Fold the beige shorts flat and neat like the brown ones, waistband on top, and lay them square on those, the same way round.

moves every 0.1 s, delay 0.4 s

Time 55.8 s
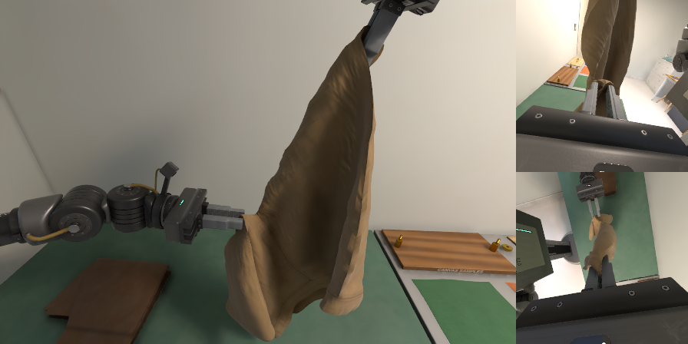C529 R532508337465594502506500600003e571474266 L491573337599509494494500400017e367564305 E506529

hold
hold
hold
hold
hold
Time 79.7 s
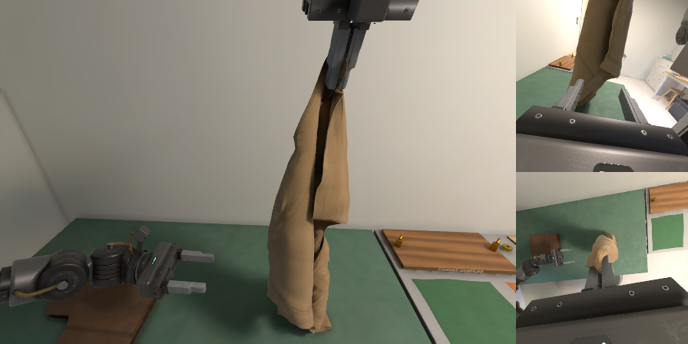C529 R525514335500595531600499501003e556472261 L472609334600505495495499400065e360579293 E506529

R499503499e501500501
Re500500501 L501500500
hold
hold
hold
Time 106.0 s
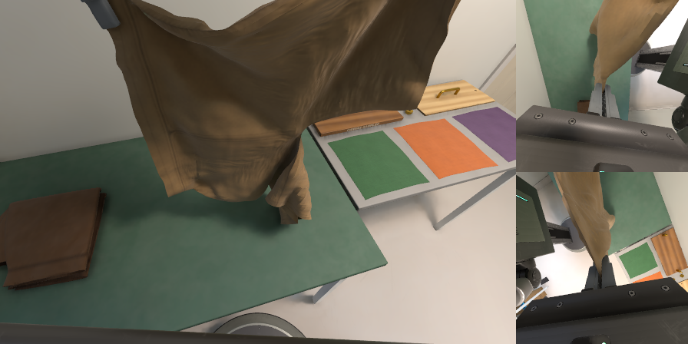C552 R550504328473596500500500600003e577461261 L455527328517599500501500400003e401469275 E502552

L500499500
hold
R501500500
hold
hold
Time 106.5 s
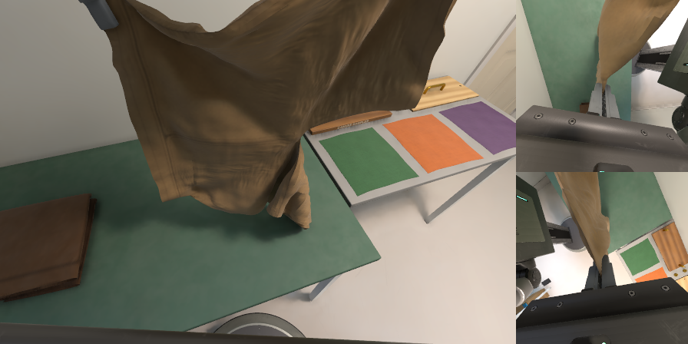C552 R549504328474596500500500600003e577461261 L454527327518598500501500400003e401469275 E502552

hold
hold
hold
hold
hold
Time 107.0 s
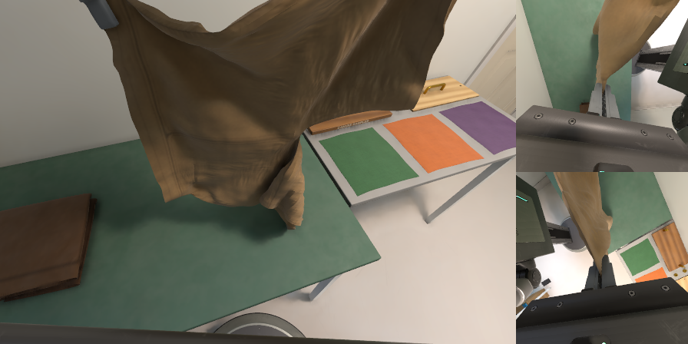C552 R549504328473596500500500600003e577461261 L454527328517598500501500400003e401469275 E502552

hold
hold
hold
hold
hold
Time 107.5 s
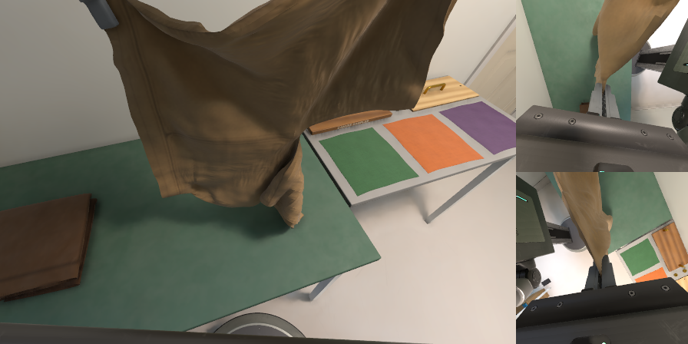C552 R549504328473596500500500600003e577461261 L454527328517598500501500400003e401469275 E502552

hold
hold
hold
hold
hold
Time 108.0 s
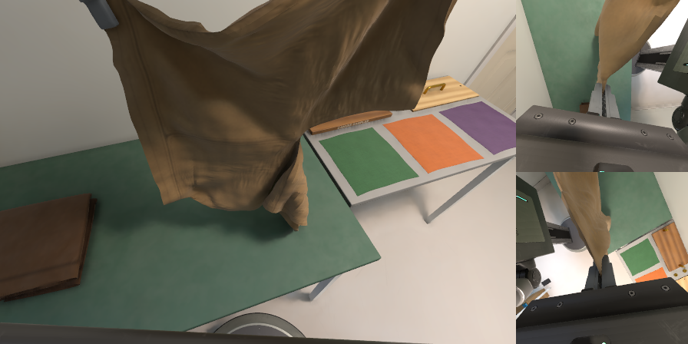C552 R549504328473596500500500600003e577461261 L454527328517598500501500400003e401469275 E502552

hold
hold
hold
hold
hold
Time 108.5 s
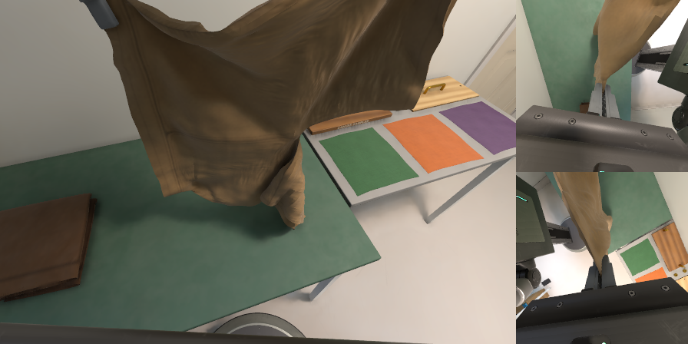C552 R549504328473596500500500600003e577461261 L454527328517598500501500400003e401469275 E502552

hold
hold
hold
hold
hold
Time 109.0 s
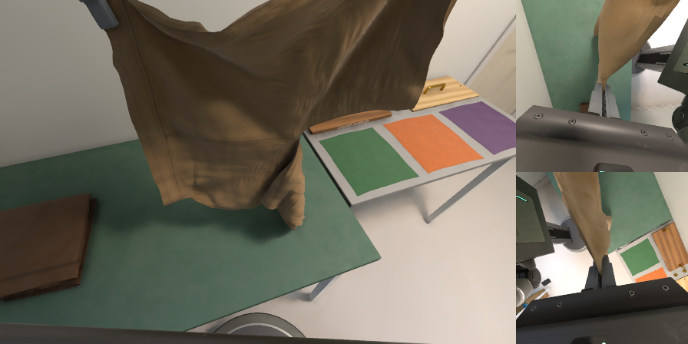C552 R549504328473596500500500600003e577461261 L454527328517598500501500400003e401469275 E502552

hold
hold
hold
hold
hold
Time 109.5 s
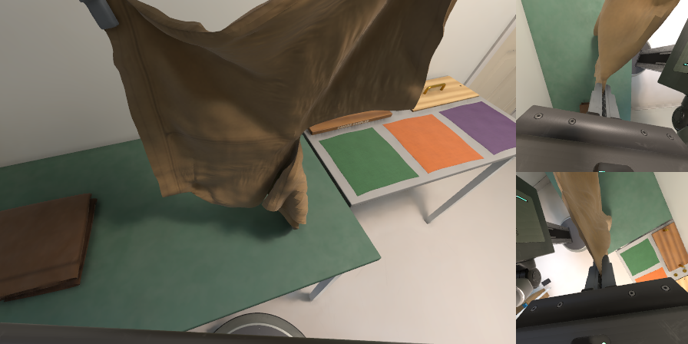C552 R549504328473596500500500600003e577461261 L454527328517598500501500400003e401469275 E502552

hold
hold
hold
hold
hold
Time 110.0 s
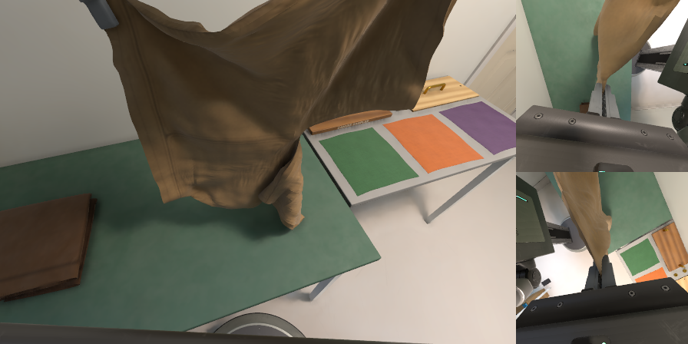C552 R549504328473596500500500600003e577461261 L454527328517598500501500400003e401469275 E502552

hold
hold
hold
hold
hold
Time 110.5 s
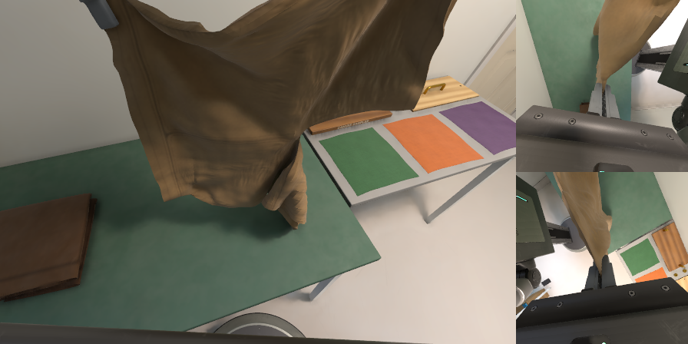C552 R549504328473596500500500600003e577461261 L454527328517598500501500400003e401469275 E502552

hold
R500499497501500500500 L499499497501500500500
R499499494502501500500 L498499495502500500500
R499499489504501500500 L496498491503500500500
R498499486506501500500 L495497488504500500500
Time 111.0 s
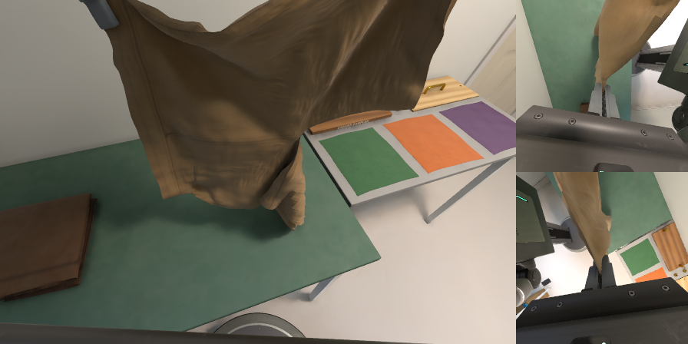C552 R549504328473596500500500600003e577461261 L454527328517598500501500400003e401469275 E502552

R499499482507502500500 L493496485505501500500
R498499480508502500500 L492495483506501500500
R498499479509502500500 L491495482506500500500
R497499479509502500500 L492495482506500500500
R498499479509502500500 L491496482506501500500
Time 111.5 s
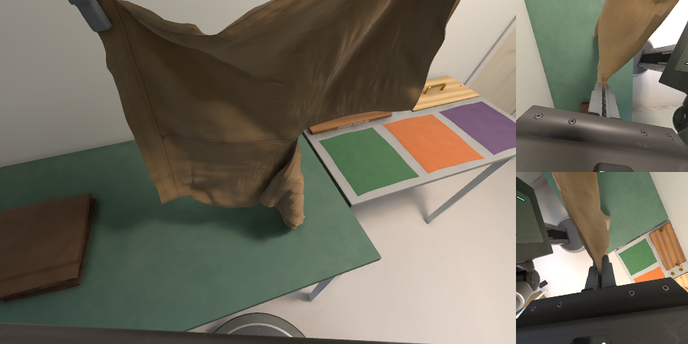C552 R549504325474596505501495600003e585461258 L453527325517598504501504400003e397470272 E502552

R498499479508502500500e526509490 L492496482506501500500
R498499479508502500500e524510493 L491496482506500500500
R497500480508502500500e521510494 L492496483506500500500e483508489
R498500480508501500500e518510493 L491496483506501500500e482510490
R497499480508501500500e515508494 L491496483505501500500e484509489
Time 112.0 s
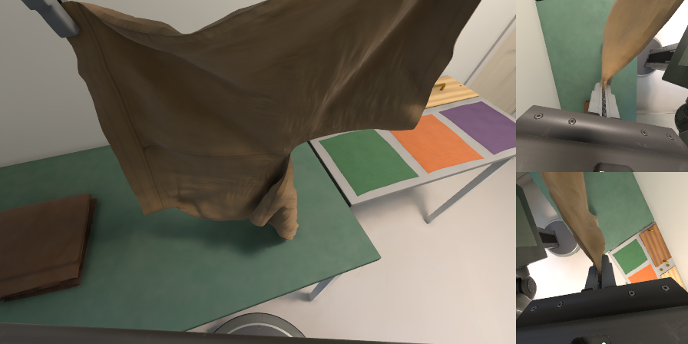C552 R548504313475594523505478597003e604466250 L448525315518597515500516401003e386472262 E502552

R497499482507502500500e512507495 L492496485505500500500e486507490
R498500484506502500500e509505496 L494497487504500500500e489507495
R499500489505501500500e506504497 L496498490503500500500e491506497
R500500493e504502498 L497499494502500500500e494504499
R500503499 L498501499
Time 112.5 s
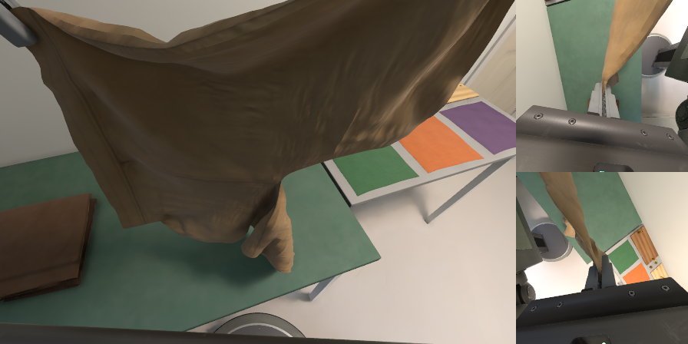C552 R546504304476590535507465593003e612470247 L444523307518595524499525403003e379475257 E502552

R500505503 L499505504
R500509507499500499500 L500510507499501500500
R500511509498500499500 L501513510498501501500
R500515512497500499500 L500516512498500501500
R501518514496500499500 L500520515498500501500
